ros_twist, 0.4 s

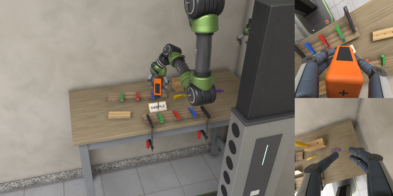R 509 -271 361, 50 -5 -87, -21 -98 -6, 25, tips 0 -22 145, 12 20 146, -12 21 146. L 415 291 198, 1 -1 -100, 54 84 0, 36, tips 0 27 145, 12 -26 146, -12 -26 146. Base. Camera -956 724 1038, 82 -22 -53, -27 -96 -1

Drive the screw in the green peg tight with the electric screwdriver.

right_twist: {linear: {x: -0.001, y: -0.001, z: 0.000}, angular: {x: 0.00, y: 0.00, z: 0.00}}
right_gripper: {position: 0.025}
right_thumb: {thumb_x: 0.000, thumb_y: 0.000, thumb_z: 0.000}
right_index: {index_x: 0.000, index_y: 0.000, index_z: 0.000}
right_middle: {middle_x: 0.000, middle_y: 0.000, middle_z: 0.000}
left_twist: {linear: {x: -0.002, y: 0.000, z: -0.001}, angular: {x: 0.00, y: 0.00, z: 0.00}}
left_gripper: {position: 0.021}
left_thumb: {thumb_x: 0.000, thumb_y: 0.000, thumb_z: 0.000}
left_index: {index_x: 0.000, index_y: 0.000, index_z: 0.000}
left_middle: {middle_x: 0.000, middle_y: 0.000, middle_z: 0.000}
cmd_vel: {linear: {x: 0.000, y: 0.000}, angular: {z: 0.000}}
